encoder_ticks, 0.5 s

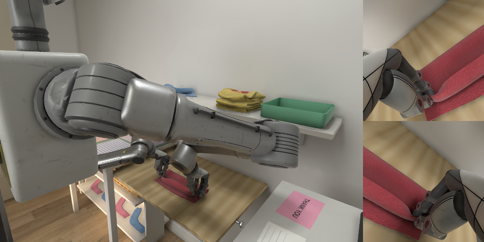R joints 63 42 -87 110 -153 72 -85, 531 -90 757, 0 0 -100, 100 3 0, 0, tips 17 39 133, 26 52 135, 5 50 134, -11 51 131. L joints 11 19 -43 115 -8 -85 51, 523 115 758, 1 0 -100, -100 -3 -1, 0, tips 17 -39 134, 26 -52 135, 8 -52 136, -12 -51 131. Torso joints 727. Base. Camera -69 -563 1299, 70 66 -29, 69 -72 2
2763,2527,1058,3299,302,2867,1075,0,17,39,133,26,52,135,5,50,134,-11,51,131,2171,2259,1553,3357,1954,1078,2634,0,17,-39,134,26,-52,135,8,-52,136,-12,-51,131,727,0,0,2048

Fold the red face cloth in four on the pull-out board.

2792,2537,1071,3294,320,2863,1062,0,21,76,114,18,30,123,6,39,128,-11,51,131,2204,2255,1572,3359,1969,1062,2623,0,22,-77,114,18,-30,124,5,-39,128,-12,-51,131,727,0,0,2048
